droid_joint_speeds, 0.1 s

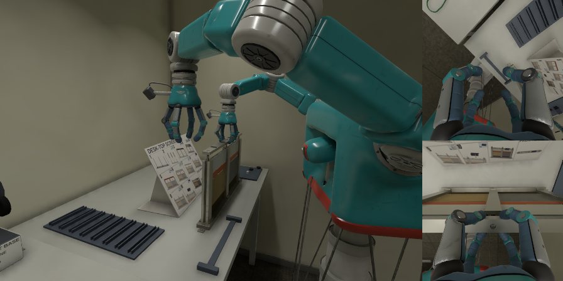R joints 114 74 -105 111 -67 75 18, 431 -278 283, 1 1 -100, -83 -56 -2, 35, tips 0 -24 122, 25 0 122, 0 24 122, -25 0 122. L joints 116 48 -91 81 -61 91 48, 499 152 372, 0 0 -100, 99 -11 0, 50, tips 0 32 123, 32 0 123, 0 -32 123, -32 0 123. Torso joints 398. Base. Camera 335 708 477, 16 -97 -19, -98 -17 3

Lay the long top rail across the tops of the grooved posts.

[-0.04, 0.00, -0.01, 0.02, -0.04, -0.04, 0.01, 0.84, 0.000, 0.000, 0.000, 0.000, 0.000, 0.000, 0.000, 0.000, 0.000, 0.000, 0.000, 0.000, 0.00, 0.00, 0.00, 0.00, 0.00, 0.00, 0.00, 0.60, 0.000, 0.000, 0.000, 0.000, 0.000, 0.000, 0.000, 0.000, 0.000, 0.000, 0.000, 0.000, 0.000, 0.000, 0.000, 0.00]
